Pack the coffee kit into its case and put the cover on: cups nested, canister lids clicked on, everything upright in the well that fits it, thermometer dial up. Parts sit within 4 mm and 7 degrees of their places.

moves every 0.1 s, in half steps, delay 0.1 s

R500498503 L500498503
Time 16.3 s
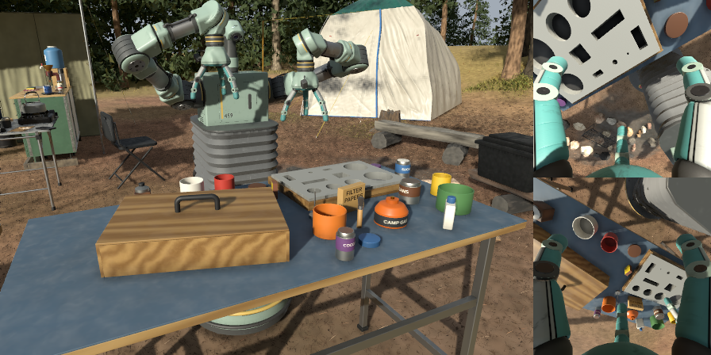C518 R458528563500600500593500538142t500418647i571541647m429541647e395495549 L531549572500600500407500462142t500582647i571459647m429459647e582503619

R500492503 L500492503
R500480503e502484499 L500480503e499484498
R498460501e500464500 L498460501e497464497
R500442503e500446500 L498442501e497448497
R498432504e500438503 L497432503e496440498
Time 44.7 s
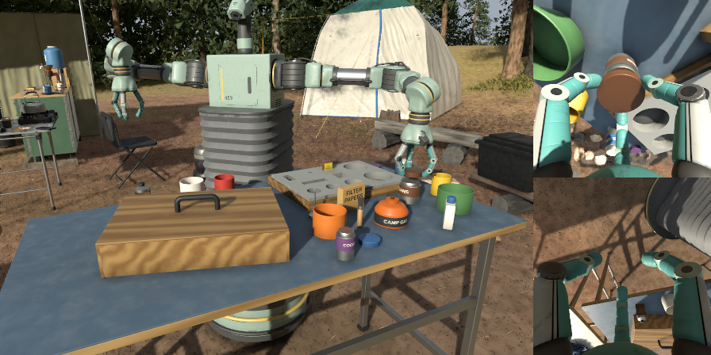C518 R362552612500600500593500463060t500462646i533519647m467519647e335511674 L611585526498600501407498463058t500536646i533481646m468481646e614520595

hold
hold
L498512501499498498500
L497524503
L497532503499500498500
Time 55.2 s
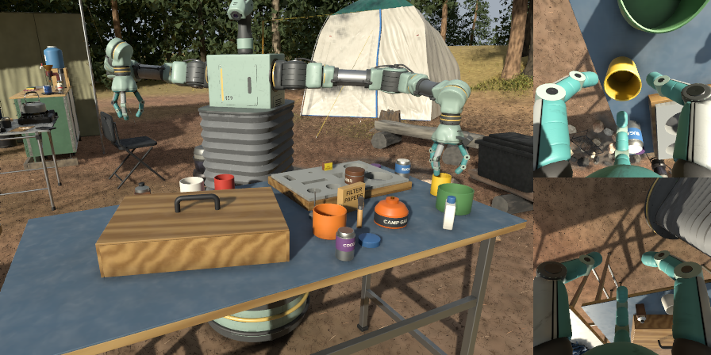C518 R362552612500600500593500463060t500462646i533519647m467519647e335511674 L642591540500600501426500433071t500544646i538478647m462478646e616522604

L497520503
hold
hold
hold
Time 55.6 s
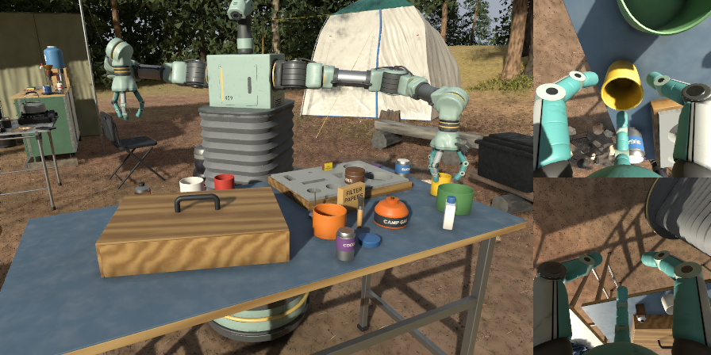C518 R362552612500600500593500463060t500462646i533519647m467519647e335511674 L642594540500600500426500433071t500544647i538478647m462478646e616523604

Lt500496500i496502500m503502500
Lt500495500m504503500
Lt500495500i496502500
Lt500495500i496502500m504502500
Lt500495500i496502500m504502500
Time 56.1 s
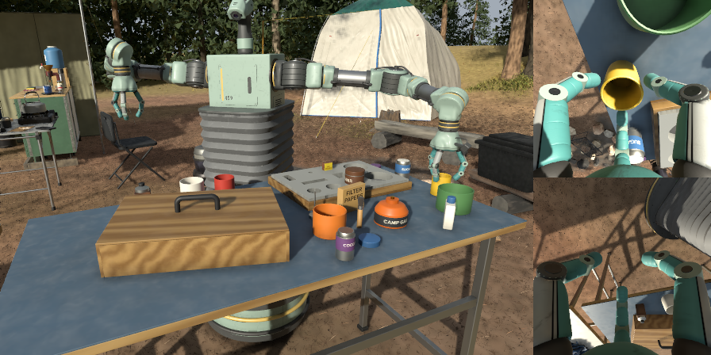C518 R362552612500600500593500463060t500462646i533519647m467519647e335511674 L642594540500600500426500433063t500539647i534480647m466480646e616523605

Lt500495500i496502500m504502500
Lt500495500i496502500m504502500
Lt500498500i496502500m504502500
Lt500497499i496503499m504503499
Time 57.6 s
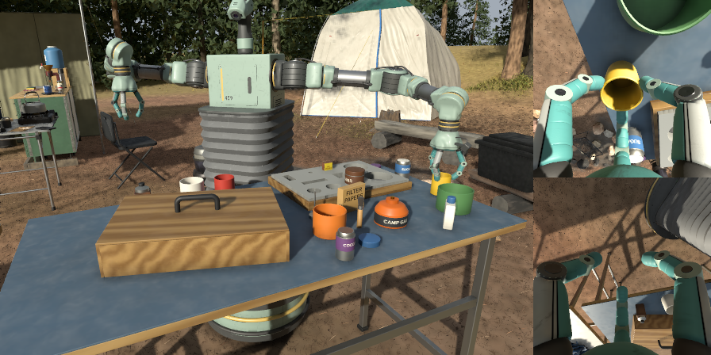C518 R362552612500600500593500463060t500462646i533519647m467519647e335511674 L642593540500600500426500433052t500533646i529483646m470483646e616522605

L500458503
L498468501
hold
hold
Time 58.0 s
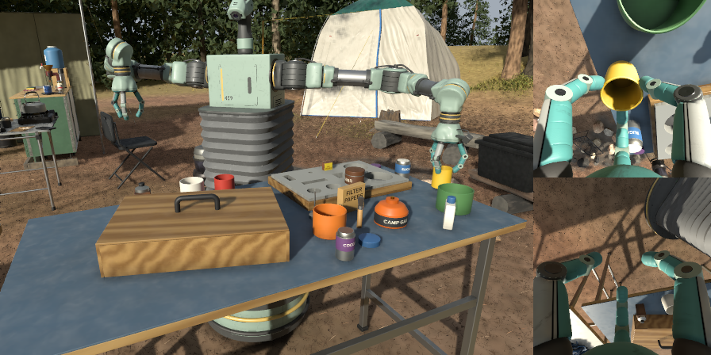C518 R362552612500600500593500463060t500462646i533519647m467519647e335511674 L642587540500600500426500433052t500533646i529483646m470483646e616522605

hold
hold
L498466501
L497434503
L489398502
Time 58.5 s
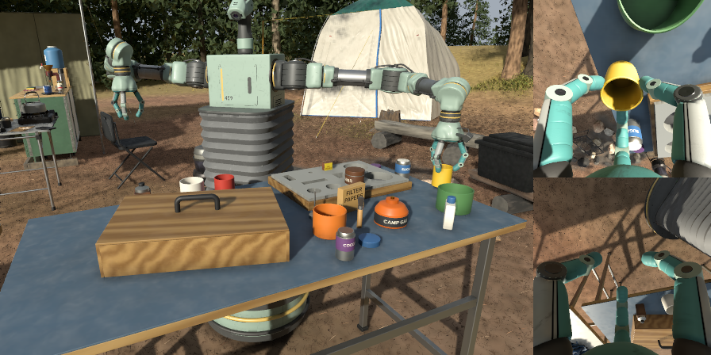C518 R362552612500600500593500463060t500462646i533519647m467519647e335511674 L642585540500600500426500433052t500533646i529483646m470483646e616520606

L471386504e499468508
L437402504500498500500e502478514
L400432504e503492519
L376466506500496500500e503502521
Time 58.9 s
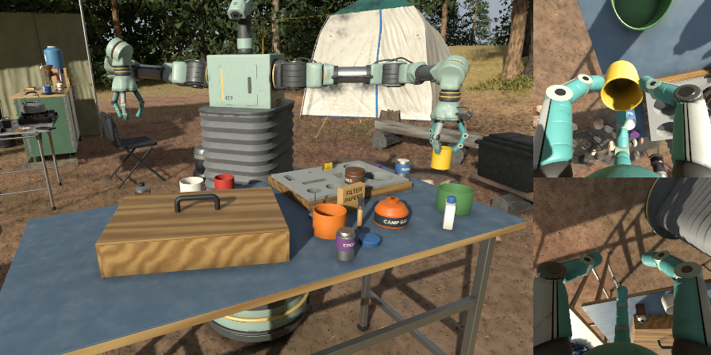C518 R362552612500600500593500463060t500462646i533519647m467519647e335511674 L638569540500600499426500433052t500533646i529483646m470483646e617516607

L365484506500496500500e502508511
L362494505501496502500e501512504
Re499504496 L359496505501496502500e499514490
L359498505500496503500e496512477
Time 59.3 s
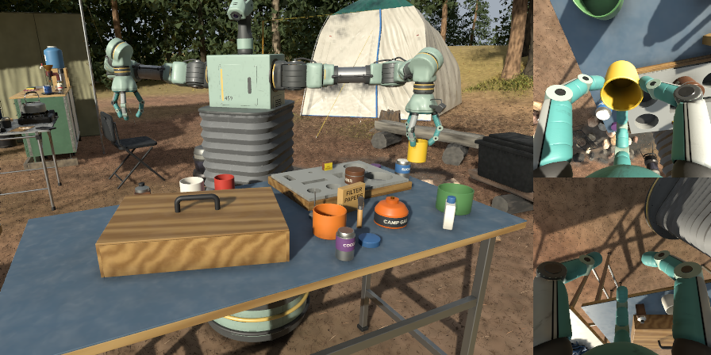C518 R362552612500600500593500463060t500462646i533519647m467519647e335512674 L614565540501600500428501431052t500533646i529483646m470483646e617518610

L359498505500496503500e496512471
L361498507500496503500e493510458
L361498507501496502500e490506443
L362498505e485502431
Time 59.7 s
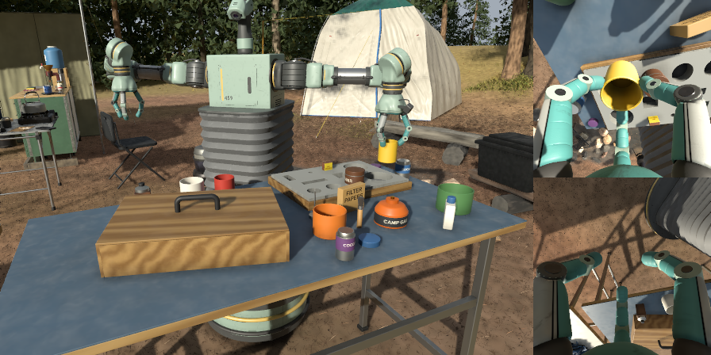C518 R362552612500600500593500463060t500462646i533519647m467519647e335512674 L590565541501600499429500429052t500533646i529483646m470483646e616520604

L362498505501496502500e482500423
L362496505
L362496505498496501500
L362498505498496501500
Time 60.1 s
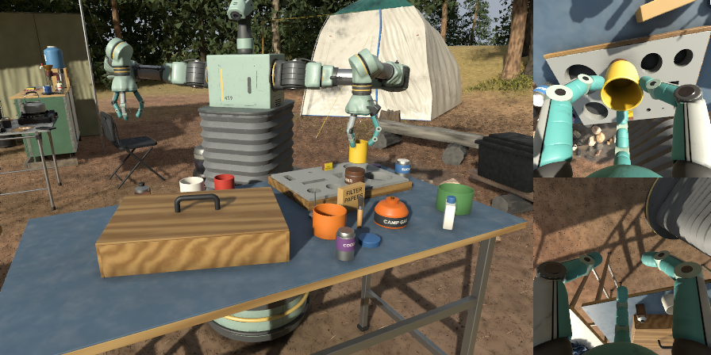C518 R362552612500600500593500463060t500462646i533519647m467519647e335512674 L566565541501600500431500428052t500533646i529483646m470483646e613519590

L362498505
L362498505501496502500
L362496505501496502500
L362498505501494502500
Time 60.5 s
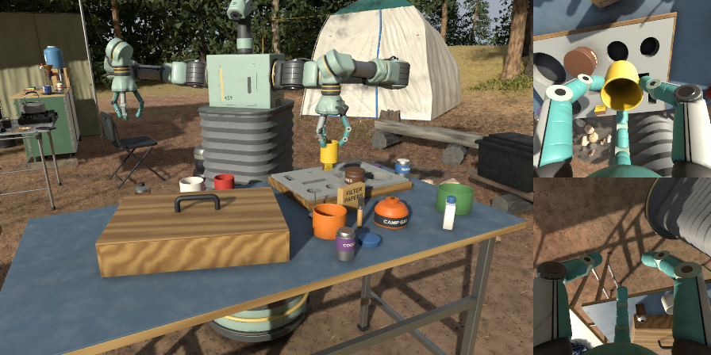C518 R362552612500600500593500463060t500462646i533519647m467519647e335512674 L543565542501600500432500426052t500533646i529483646m470483646e603514570

L362496505
L361498507500496503500e388480383
L362496505498496501500e378480389
L362498505
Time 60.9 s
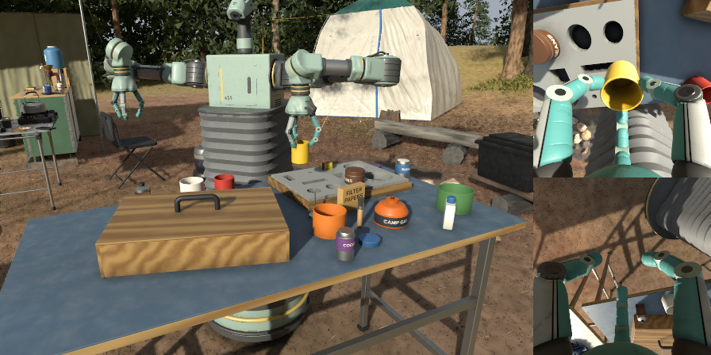C518 R362552612500600500593500463060t500462646i533519647m467519647e335512674 L519565542501600500434500425052t500533646i529483646m470483646e586510549

L362498505498496501500
L362498505501496502500
L362498505500496503500
L364498504500496503500
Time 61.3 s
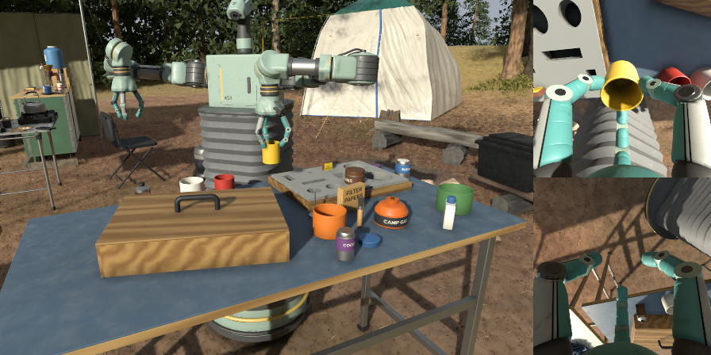C518 R362552612500600500593500463060t500462646i533519647m467519647e335512675 L495565543501600500436500423052t500533646i529483646m470483646e562509535

L365498506498496501500
L368506506500496500500
L375516505500496500500
L406534504
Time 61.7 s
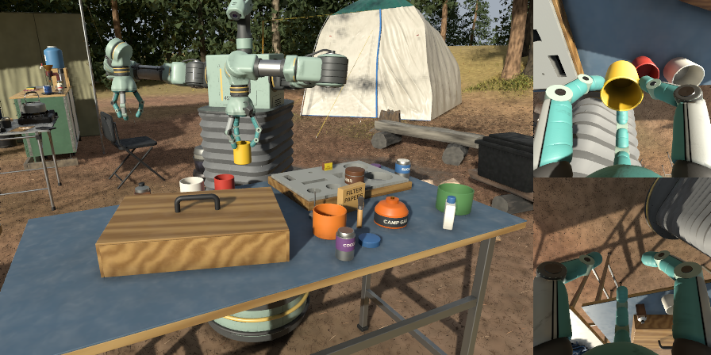C518 R362552612500600500593500463060t500462646i533519647m467519647e335512675 L472566543501600500438500422052t500533646i529483646m470483646e537510528

L442546503
L476538502
hold
hold
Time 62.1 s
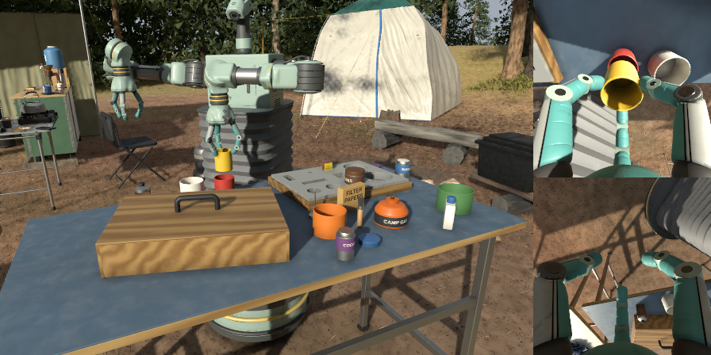C518 R362552612500600500593500463060t500462646i533519647m467519647e335512675 L461573544501600500439501421052t500533646i529483646m470483646e529514527

L501498502
L501498502
hold
hold
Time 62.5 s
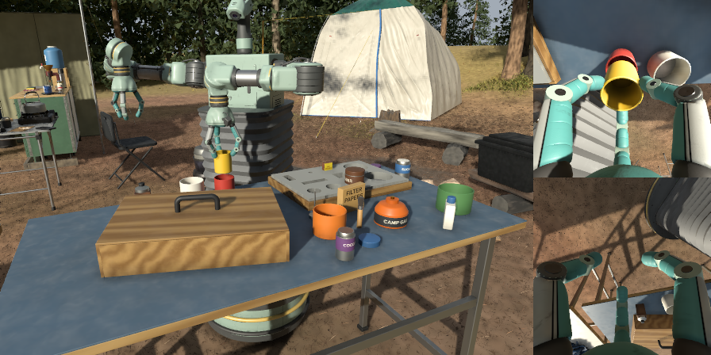C518 R362552613500600500593500463060t500462646i533519647m467519647e335512675 L461573544501600500438500421052t500533646i529483646m470483646e529514527

L506498500
hold
L506498500i482511493m518512493
hold
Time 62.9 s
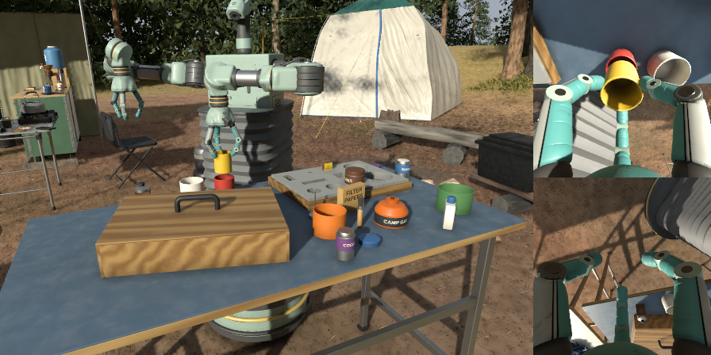C518 R362552612500600500593500463060t500462646i533519647m467519647e335512675 L462573543501600500438500421052t500533646i529483646m470483646e530514527

hold
L504514502
L504528505
L504538505
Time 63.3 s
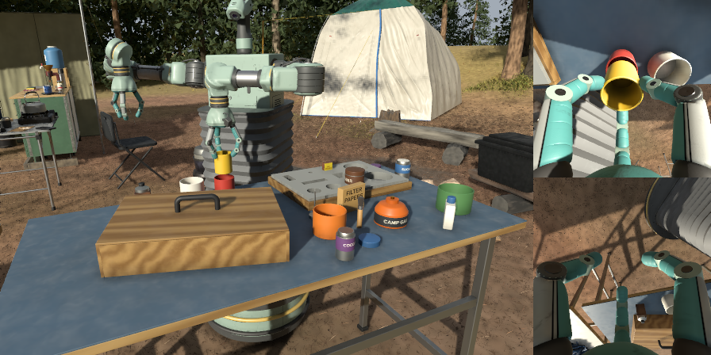C518 R362552613500600500593500463060t500462646i533519647m467519647e335512675 L462575544501600500438500421052t500533646i529483646m470483646e530516527

L503536503500500503500
L503544500
L503554500
L504564502
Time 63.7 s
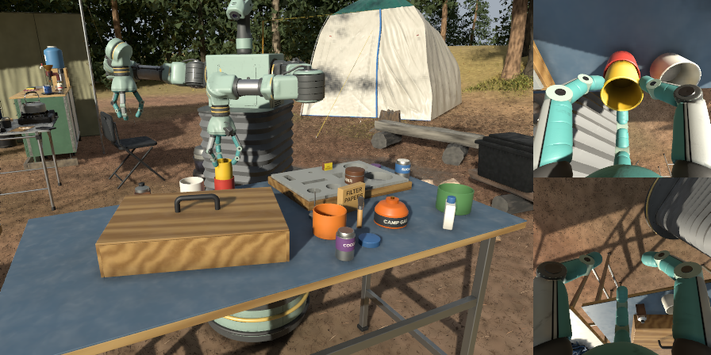C518 R362552612500600500593500463060t500462646i533519647m467519647e335512675 L462583544500600500438500421052t500533646i529483646m470483646e530521527

L503562503
L503544503
hold
hold
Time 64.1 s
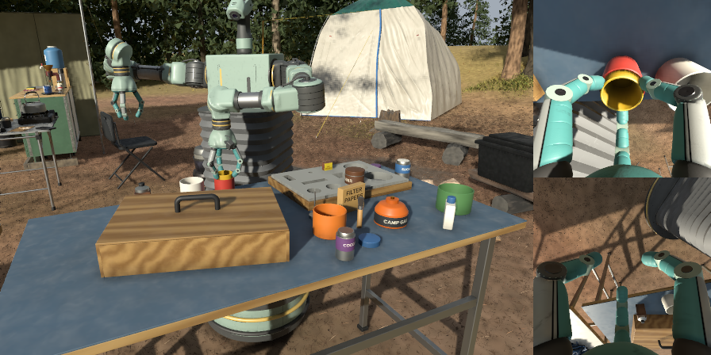C518 R362552612500600500593500463060t500462646i533519647m467519647e335512675 L462591544500600500438500421052t500533646i529483646m470483646e530526528

hold
Lt500489496i486509495m514509495
Lt500496499i495503499m505503499
Lt500501500i501500500m499500500
Lt500502500i502499500m498499500
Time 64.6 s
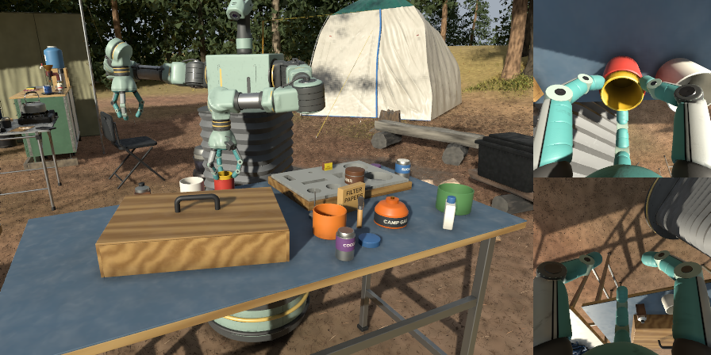C518 R362552612500600500593500463060t500462646i533519647m467519647e335512675 L462591544499600500438500421054t500535646i530483647m469483646e530527528

Lt500503500i503498500m497498500
Lt500504500i503498500m496498500
Lt500512500i510494500m489494500
L503498500t500512500i510494500m491494500
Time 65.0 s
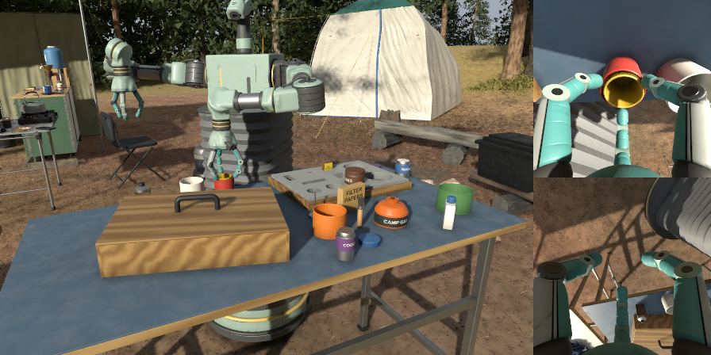C518 R362552612500600500593500463060t500462646i533519647m467519647e335512675 L462591544499600500438500421064t500540647i534480647m465480646e530527528

Lt500509500
hold
L501500502
L501508502
L501518502500500497500m499500501
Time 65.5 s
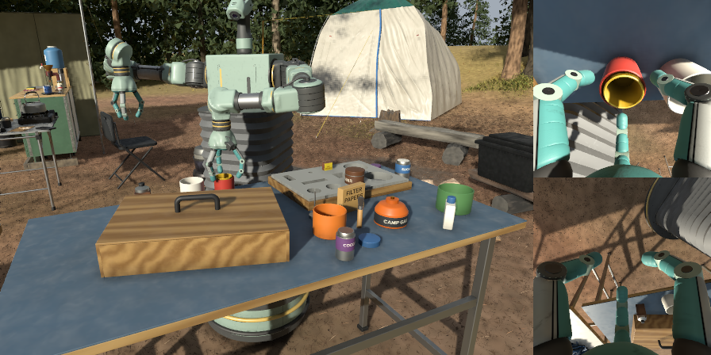C518 R362552612500600500593500463060t500462646i533519647m467519647e335512675 L462592544499600500438500421081t500549647i542476647m458476646e530527528

L503518503
hold
hold
hold
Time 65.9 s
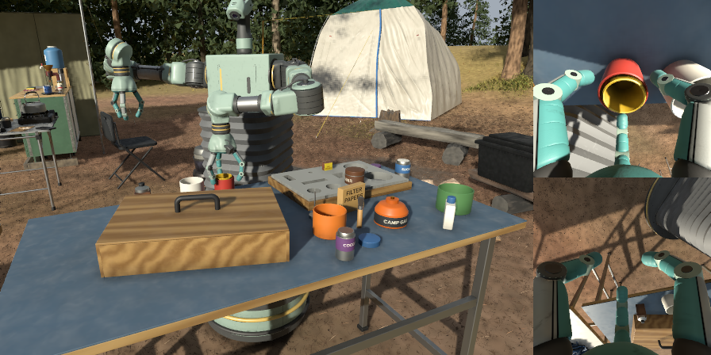C518 R362552612500600500593500463060t500462646i533519647m467519647e335512675 L462594544501600500438501421082t500549647i542476647m457476647e529528528

L503496500t500496500i496502500m504502500
Lt500495500
Lt500495500i496502500m504502500
Lt500495500i496502500m504502500
Lt500495500i496502500m505503500
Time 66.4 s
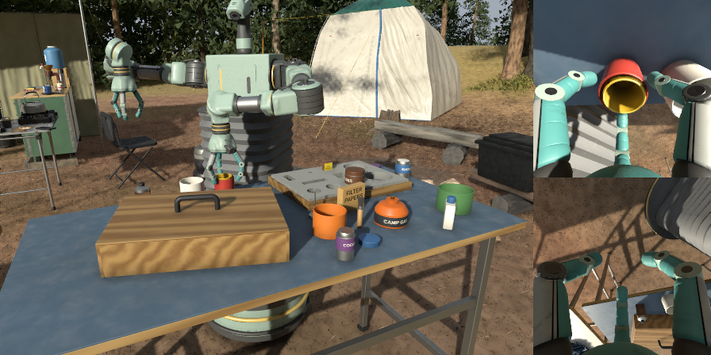C518 R362552612500600500593500463060t500462646i533519647m467519647e335512675 L462594544501600500438501421072t500544647i538478647m461478647e530528528

Lt500495500i496503500
Lt500495500i496503500m505503500
Lt500501500i496503500m501500500
Lt500501500i495502500
Lt500494499i493504499m508505498
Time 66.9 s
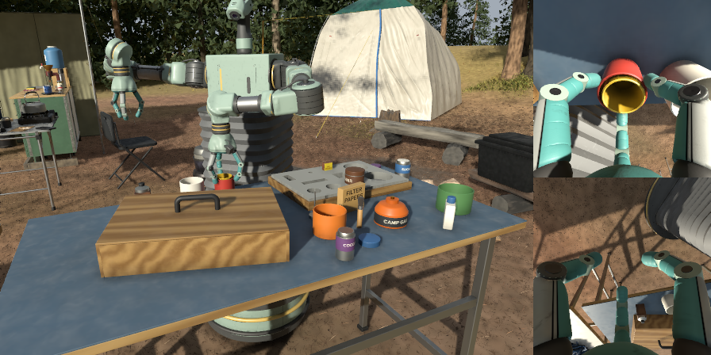C518 R362552612500600500593500463060t500462646i533519647m467519647e335512675 L462594544501600500438500421065t500540647i535480647m464479647e530528528

Lt500486497i486508496m516509495
Lt500482495i480511492m522513492
L503494500i480511493
L501480502m520513493
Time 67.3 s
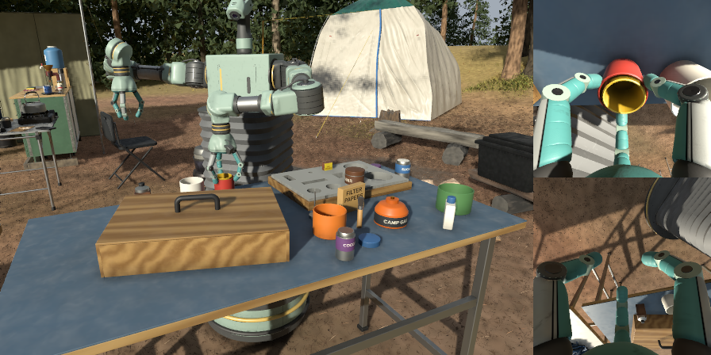C518 R362552612500600500593500463060t500462646i533519647m467519647e335512675 L462594544501600500438500421061t500539647i533482646m466479646e530528528

L501466502
L501458502
L504458502
L503470500
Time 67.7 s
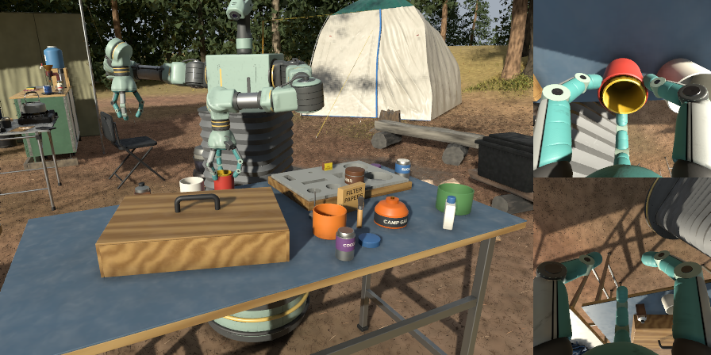C518 R362552612500600500593500463060t500462646i533519647m467519647e335512675 L462590544501600500438500421061t500539646i532482646m466480646e530525527

hold
hold
L501496502
hold
hold
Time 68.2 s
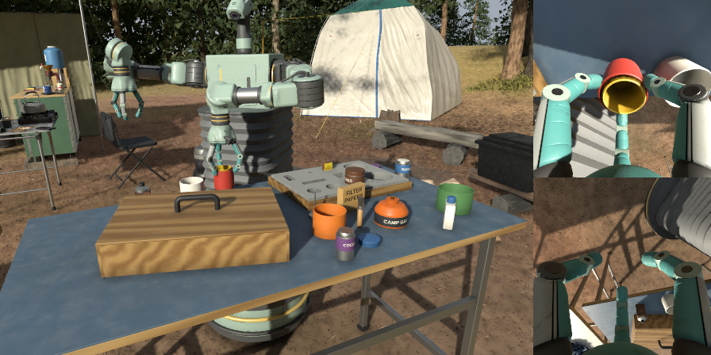C518 R362552612500600500593500463060t500462646i533519647m467519647e335512675 L462587544501600500438501421061t500539646i532482646m466480646e530523527

hold
L504464502
L497432500
L474406491
L443408483
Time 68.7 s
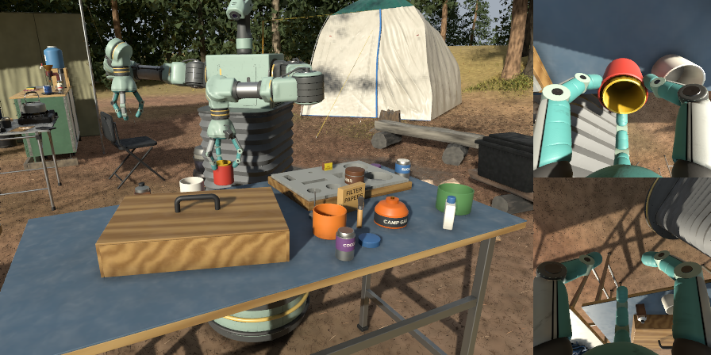C518 R362552612500600500593500463060t500462646i533519647m467519647e335512675 L461581543501600500438500421061t500539646i532482646m466480646e530520527

L408438473
L389474466
L389502466
L409510471498498501500
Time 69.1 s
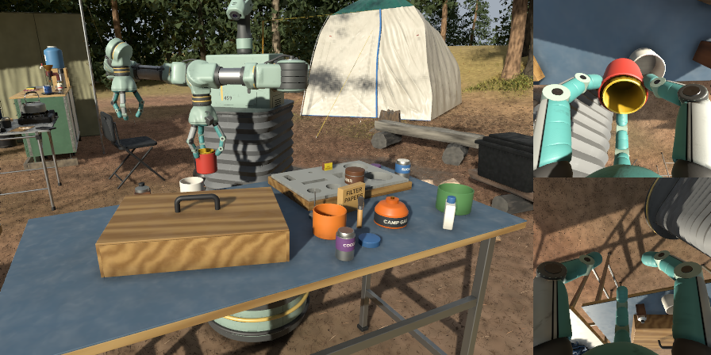C518 R362552613500600500593500463060t500462646i533519647m467519647e335512675 L444572538501600500438501421061t500539646i532482646m466480646e513512528

L445506482
hold
hold
hold
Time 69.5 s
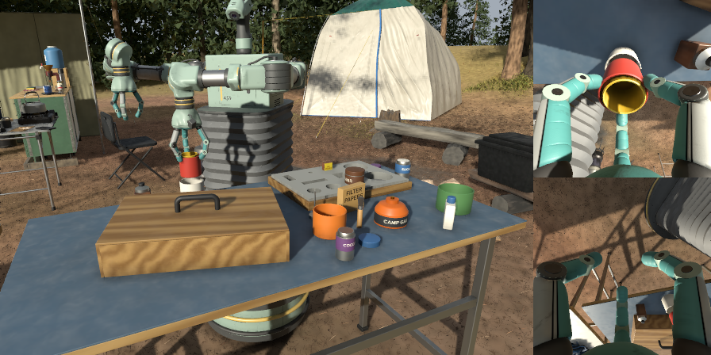C518 R362552612500600500593500463060t500462646i533519647m467519647e335512674 L436573536501600500439500421061t500539646i532482646m466480646e506513529

hold
L500514503
L500528503
L500538503
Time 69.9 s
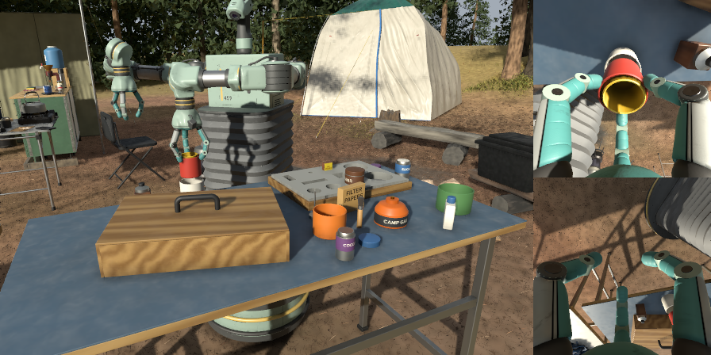C518 R362552612500600500593500463060t500462646i533519647m467519647e335512675 L436575536501600500439500421061t500539646i532482646m466480646e506514529

L503536500
L504542502
L504554502
L503564503i481510493m521512493
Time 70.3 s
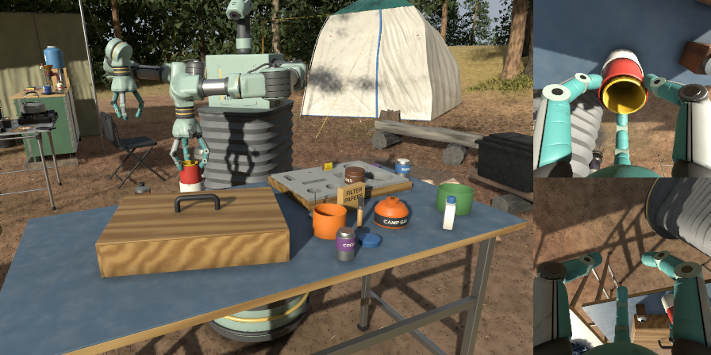C518 R362552613500600500593500463060t500462646i533519647m467519647e335512675 L436583536501600500439500421061t500539646i532482646m466480646e506519529

L501562502
L501544502
hold
hold
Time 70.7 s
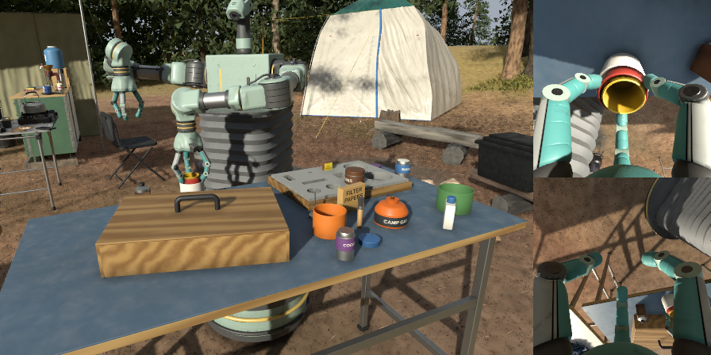C518 R362552612500600500593500463060t500462646i533519647m467519647e335512675 L436591536501600500439500421061t500538646i532481646m466479646e506525530

hold
Lt500488497i485508495m515509496
Lt500496499i495503499m505503499
Lt500501500i501500500m499500500
Lt500502500i502499500m498499500
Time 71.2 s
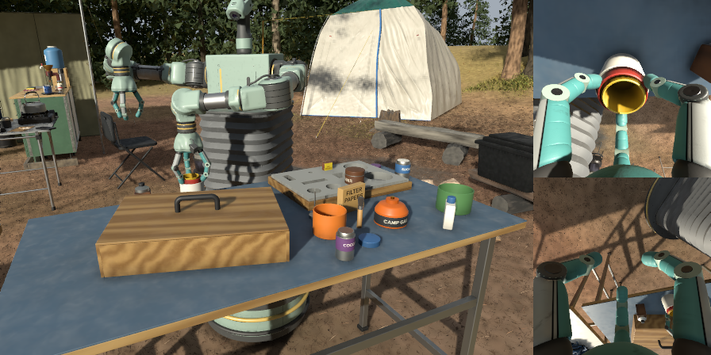C518 R362552612500600500593500463060t500462646i533519647m467519647e335512675 L436591536501600500439500421063t500540646i533481646m465479646e506525530

Lt500503500i503498500m498498500
Lt500504500i504498500m497498500
Lt500512500i511493500m490495500
Lt500512500i511493500
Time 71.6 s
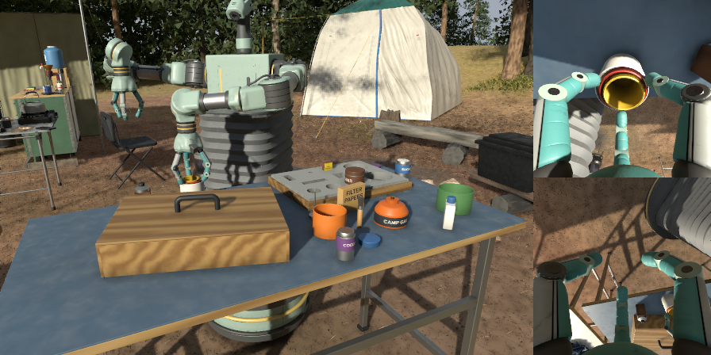C518 R362552612500600500593500463060t500462646i533519647m467519647e335512675 L436591536501600500439500421073t500545646i538478646m461476647e506525530

hold
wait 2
L504498502m499500500
L504500502
L504510502
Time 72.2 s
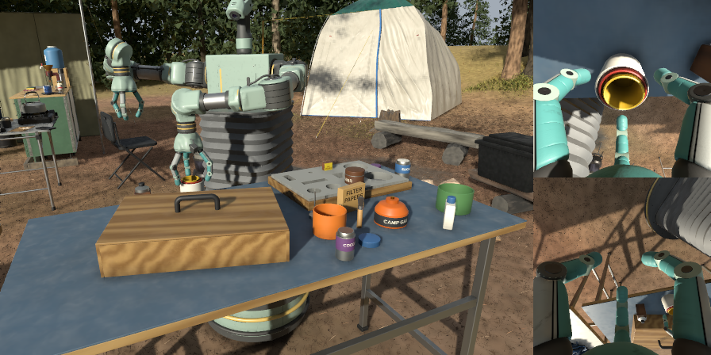C518 R362552612500600500593500463060t500462646i533519647m467519647e335512675 L436591536501600500439500421091t500554646i546473646m454473646e506525530

L503518503
L503518503
hold
hold
